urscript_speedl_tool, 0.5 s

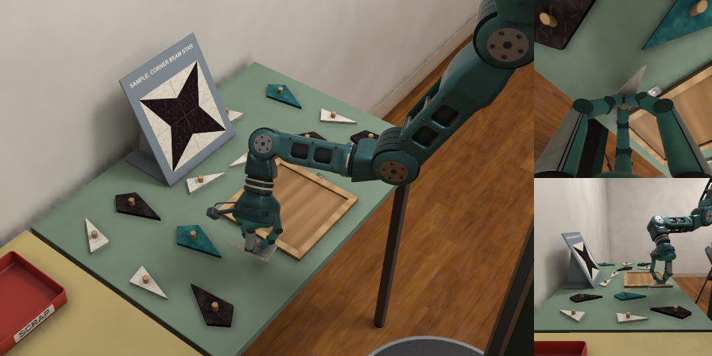R -25 1225 1060, -1 100 0, 29 0 96, 8, tips 0 -11 152, 11 6 151, -11 7 152. Base. Camera 1290, 0 69 72, 100 0 0

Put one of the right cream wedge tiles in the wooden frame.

speedl(in_tool([0.022, 0.057, -0.052, -0.02, 0.33, -0.55]), a=5)
rq_move(255)
set_thumb([0.000, 0.000, 0.000])
set_index([0.000, 0.000, 0.000])
set_middle([0.000, 0.000, 0.000])
set_base([0.000, 0.000, 0.000])
